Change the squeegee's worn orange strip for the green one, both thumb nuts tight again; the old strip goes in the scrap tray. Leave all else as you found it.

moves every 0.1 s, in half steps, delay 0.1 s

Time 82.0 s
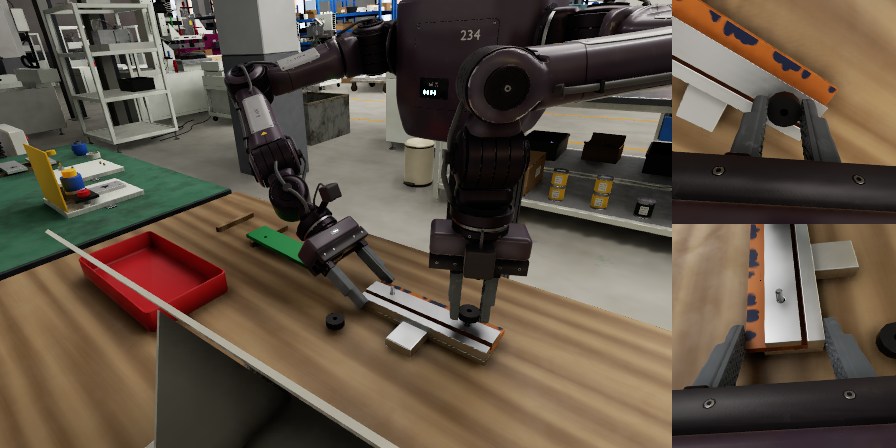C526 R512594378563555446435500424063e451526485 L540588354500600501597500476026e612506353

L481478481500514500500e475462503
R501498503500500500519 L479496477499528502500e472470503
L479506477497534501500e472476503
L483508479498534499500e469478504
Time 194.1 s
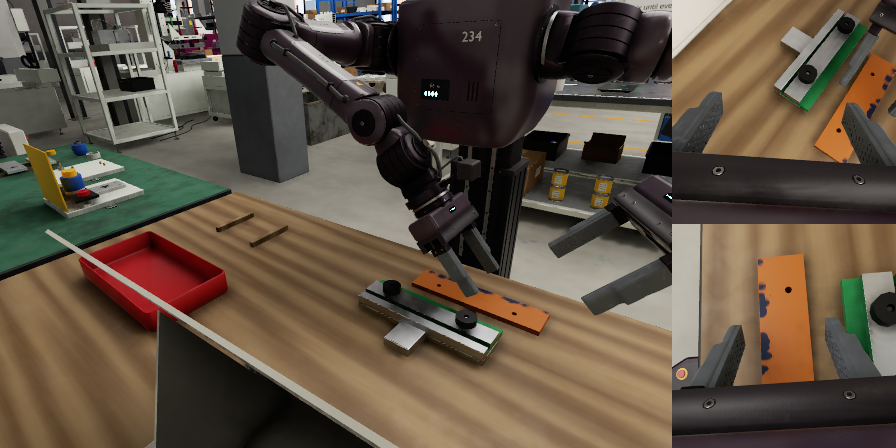C526 R551588374550576458435501424067e469499450 L562565342424564513517500599100e670520386

R500526504
R500530504
R499526502498502499500
R499514502
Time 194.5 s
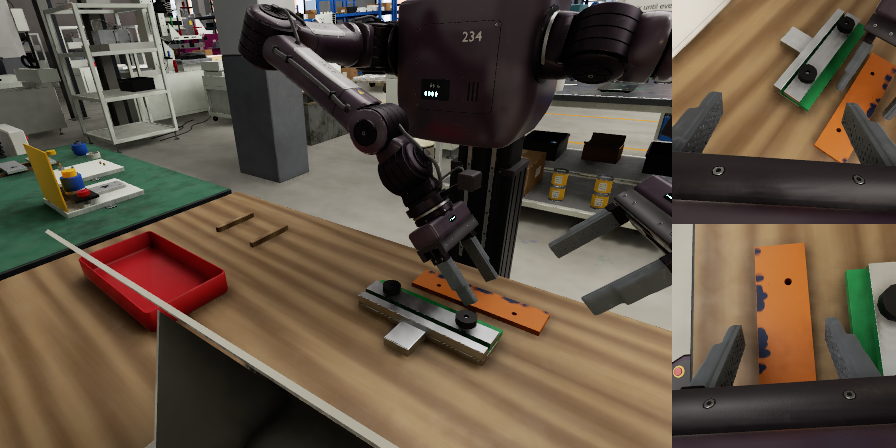C526 R552593374549577459435500424067e470502449 L562565342424564513517500599100e670520386

hold
R500498504
hold
hold
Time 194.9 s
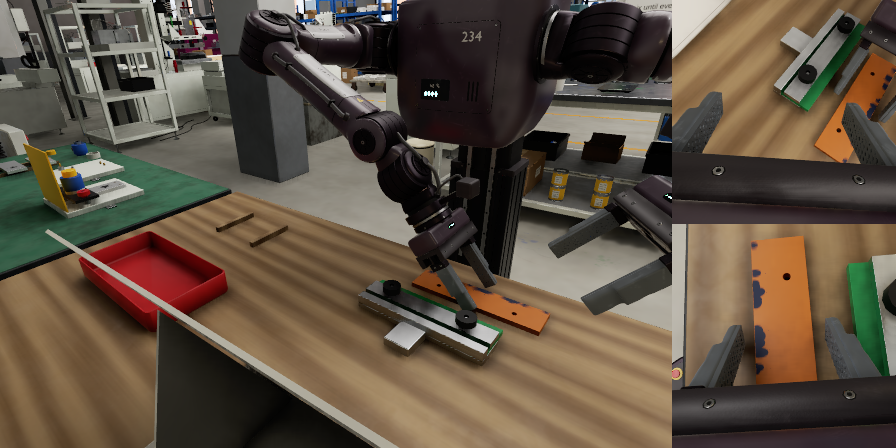C526 R551595374549577458435500424067e470503448 L562565342424564513517500599100e670520386

hold
R499500502500500500467
R499502502
hold
hold
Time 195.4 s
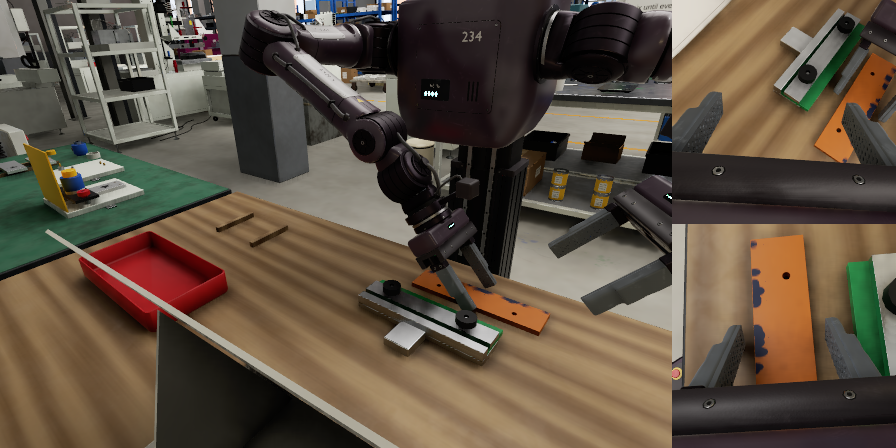C526 R551595374549577458435500424067e470504448 L562565342424564513517500599100e670520386

R501498503
hold
hold
R501472503
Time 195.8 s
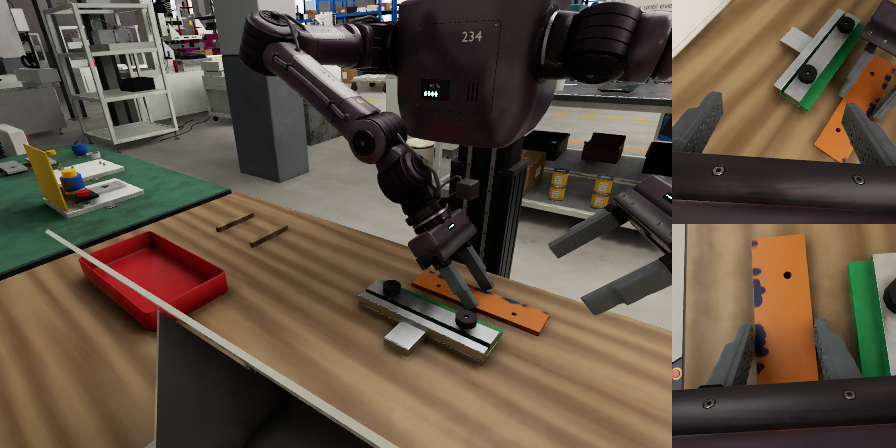C526 R551595374549577458435500424049e470504448 L562565342424564513517500599100e670520386

R498448503
R484436506
R466438509500502500500
R435454513500504500500
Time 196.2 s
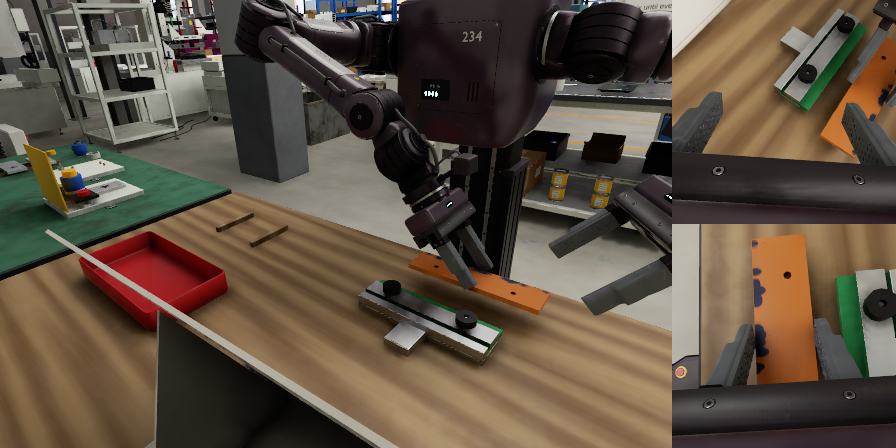C526 R549585375548577458434500425049e468498451 L562565342424564513517500599100e670520386

R411474516500504500500
R400484519500504500500
R398486518500506500500e470482561
R400486519500506500500e473488561
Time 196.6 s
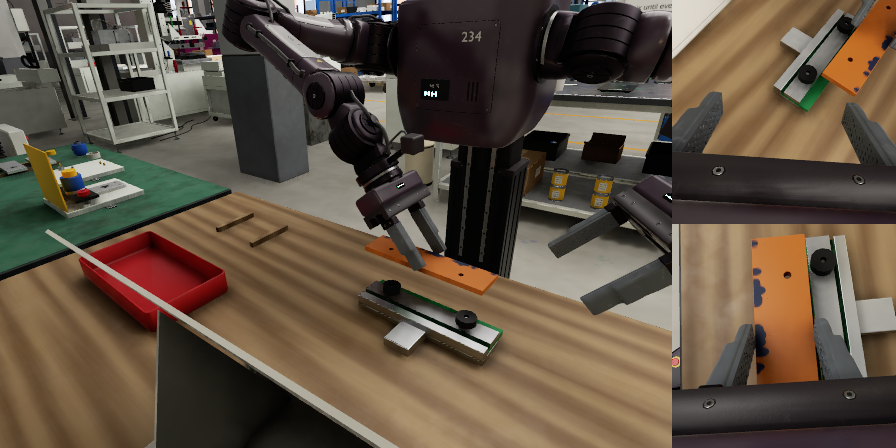C526 R529579378547577456432500427049e460494464 L561565342424564513517500599100e670520386

R402488520500506500500e476492559
R400492519500506500500e480498554
R398496518500506500500e483504549
R397498519500506500500e487502546
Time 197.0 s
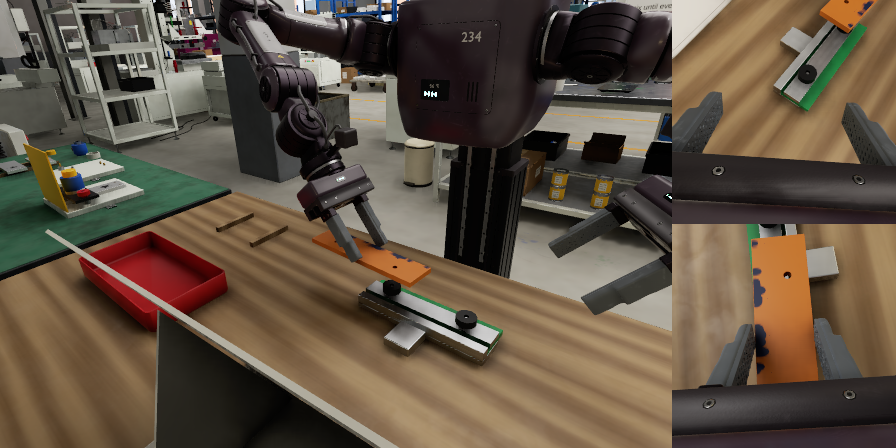C526 R507577381545577454428500430049e454491478 L562565342424564513517500599100e670520386

R399498520500504500500
R398498518499506502500e489512538
R398498518499506502500e489520536
R400498519500506500500
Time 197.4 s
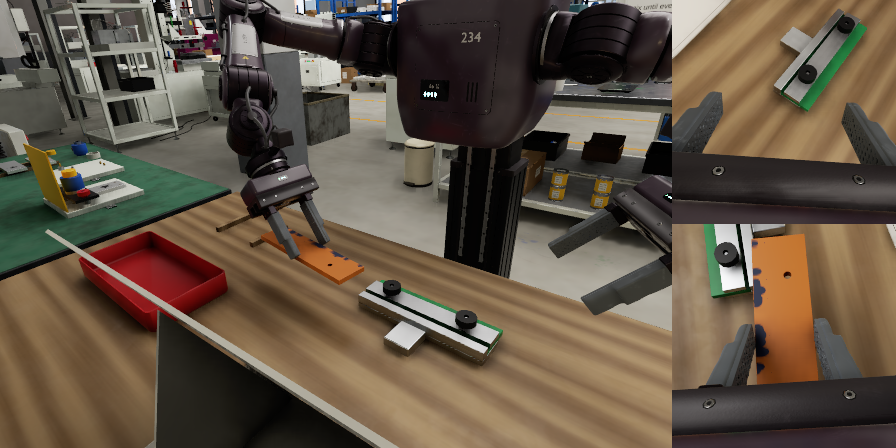C526 R484577385542577452425500433049e451492489 L562565342424564513517500599100e670520386

R400498519500506500500
R397500519502506501500e495516516
R398498518500506500500
R400500519500506500500
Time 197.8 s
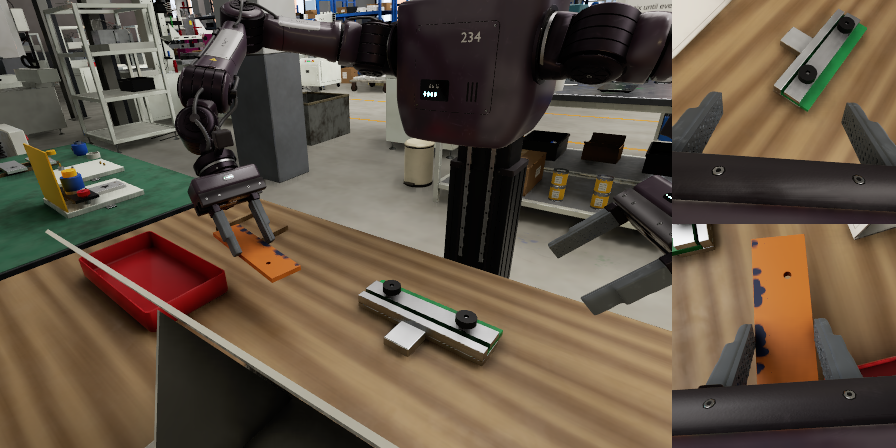C526 R461577389540577450423500437049e449496495 L562565342424564513517500599100e670520386

R399502520500506500500
R400502519500506500500
R400502519499506502500
R400502519499506502500e500518474
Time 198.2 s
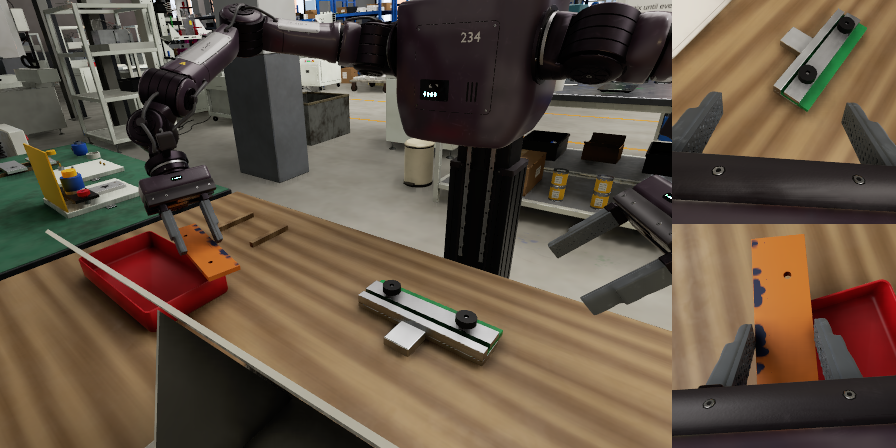C526 R439578393539577449420500440049e449497495 L561565342424564513517500599100e670520386

R403502518500506500500
R418504516
R439502510501504503500
R470500507
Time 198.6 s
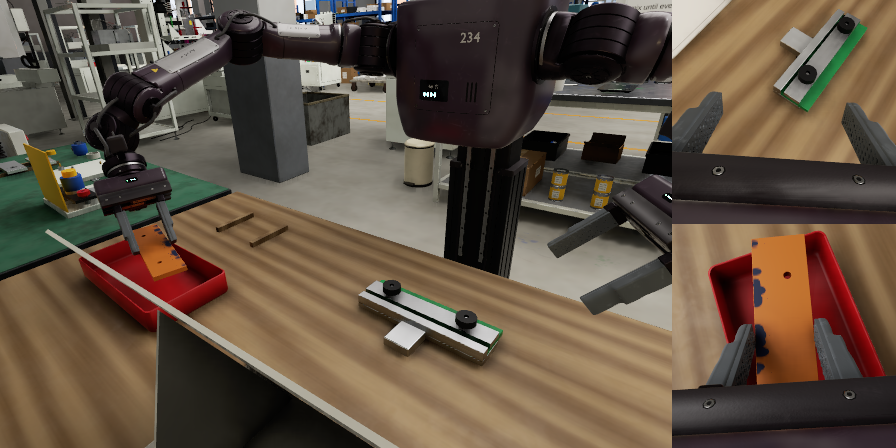C526 R419579396537577448418500443049e449500489 L561565342424564513517500599100e670520386

R492496505
hold
hold
R501524498499500497500
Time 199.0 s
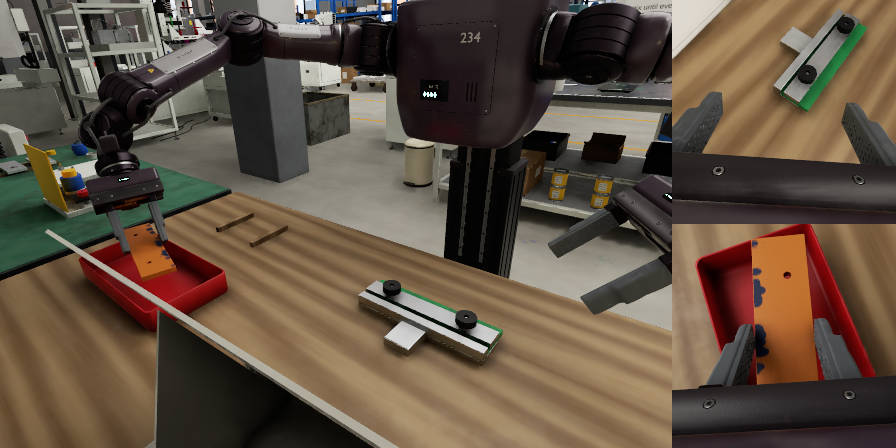C526 R416578396535577447417500444049e450501487 L561565342424564513517500599100e670520386

R500548496
R501558498
R499554502
R502542504
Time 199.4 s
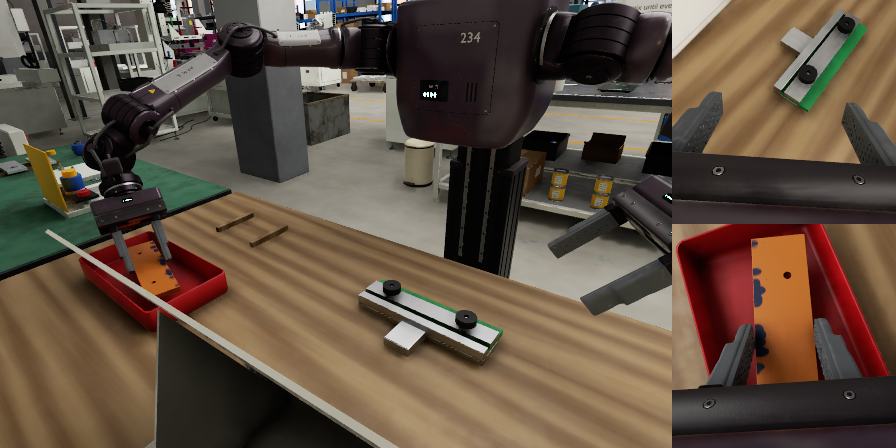C526 R416589395537577447417501444049e450506484 L561565342424564513517500599100e670520386

R502528504499500502515
R501512503
hold
hold
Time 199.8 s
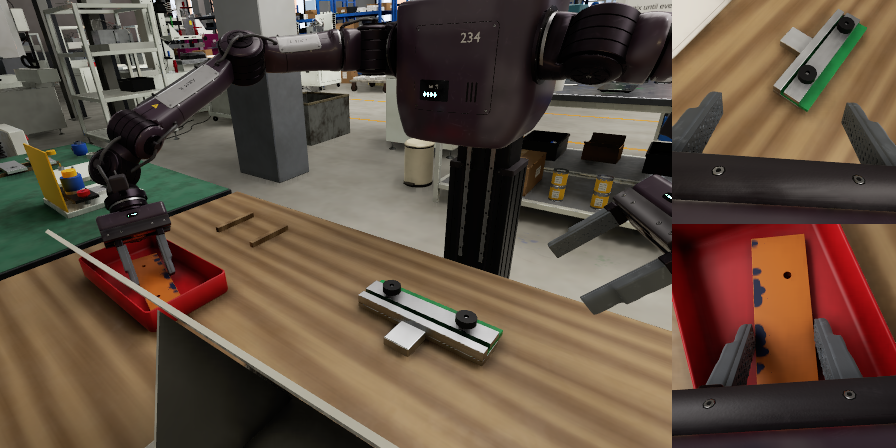C526 R416594395536577447417500444052e450510483 L561565342424564513517500599100e670520386

hold
hold
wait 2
R501472503
R500444504500500500536
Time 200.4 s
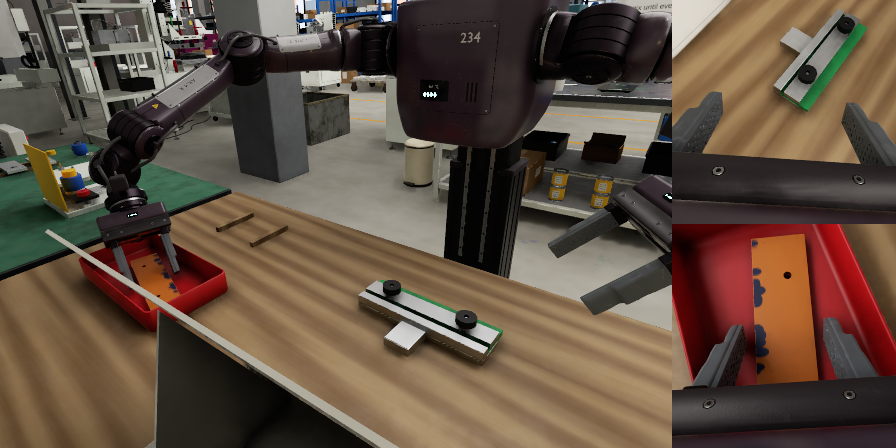C526 R416594395536577447417500444064e450511483 L561565342424564513517500599100e670520386

R496428509498502499500
R490428520497506498500
R470434543493514496500
R452444564488520492500
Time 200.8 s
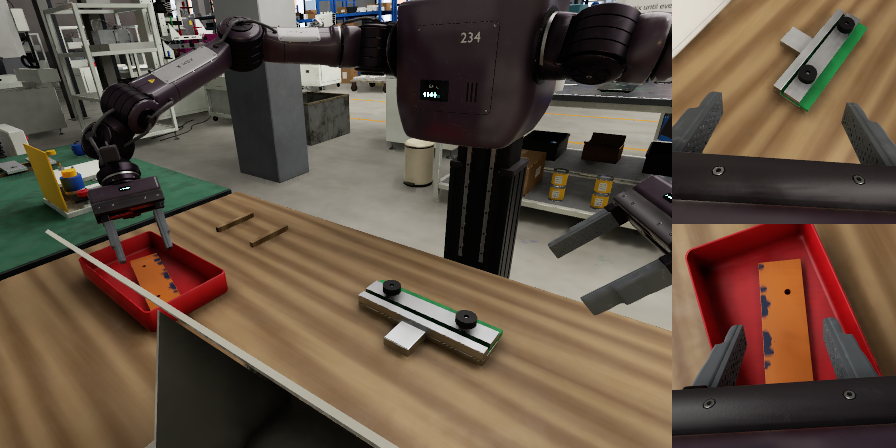C526 R415581397535576445416500446064e449503488 L562565342424564513517500599100e670520386

R443450577485524493500
R443454577485524493500
R450460566487520494500
R462470552490516493500
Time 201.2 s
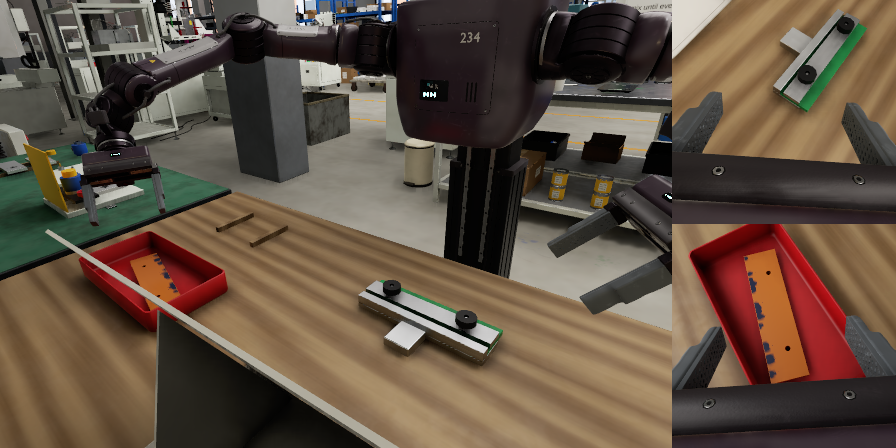C526 R403569413528568433408499461100e448501506 L561565342424564513517500599100e670520386

R480482527495510497500
R495492508
hold
hold
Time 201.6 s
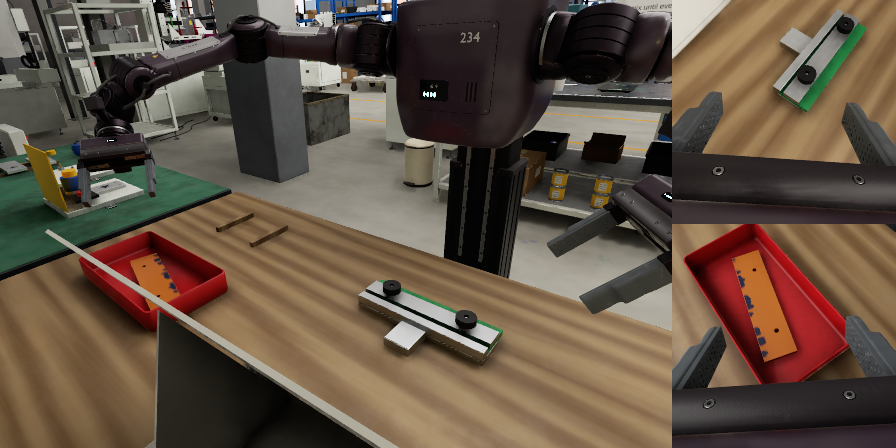C526 R397565419524564427405500469100e449502512 L561565342424564513517500599100e670520386

hold
hold
hold
hold
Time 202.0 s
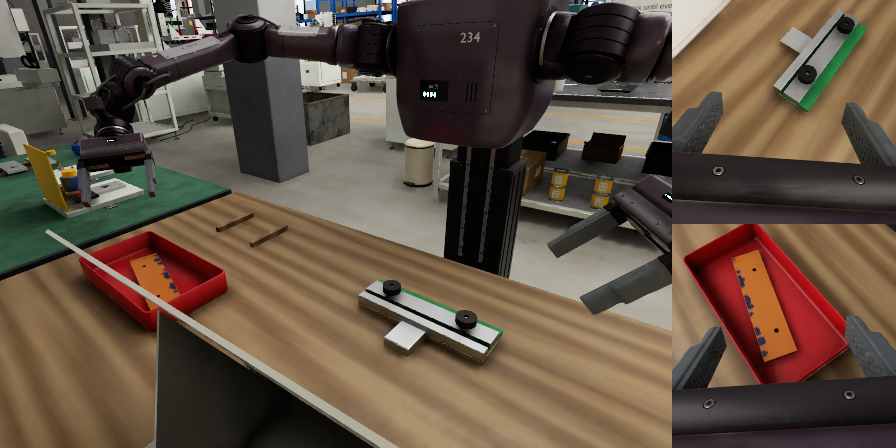C526 R397565419524564428405500468100e449502512 L561565342424564513517500599100e670520386

hold
hold
hold
hold
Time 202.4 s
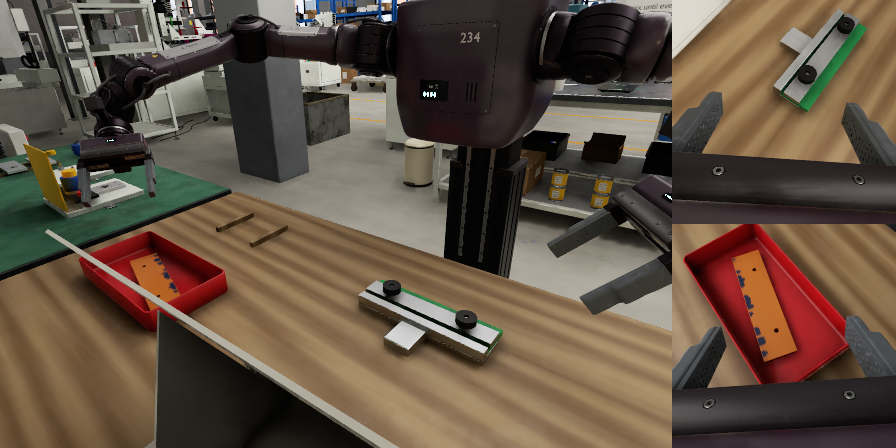C526 R397565419524564427405500468100e449502512 L561565342424564513517500599100e670520386

done
